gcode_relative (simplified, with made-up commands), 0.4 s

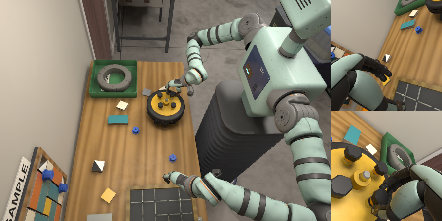R 361 -116 1008, 0 0 -100, 90 -43 0, 27, tips 13 20 104, 21 60 106, 5 58 105. L 399 376 1103, 0 0 -100, -83 56 1, 47, tips 13 -9 105, 20 -69 106, 6 -69 105. Base. Camera 522 587 1898, -11 -55 -83, -99 6 9

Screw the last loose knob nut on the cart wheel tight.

T1 G91 G1 X-0.6 Y0.4 Z-0.4 A0.5 B0.1 C12.5 S31.5
T1 M100 (thumb) -0.1 -1.4 0.0
T1 M100 (index) -0.1 1.6 0.0
T1 M100 (middle) 0.0 1.6 0.1
T2 G91 G1 X0.1 Y0.3 Z-0.2 A0.0 B0.0 C0.0 S46.9
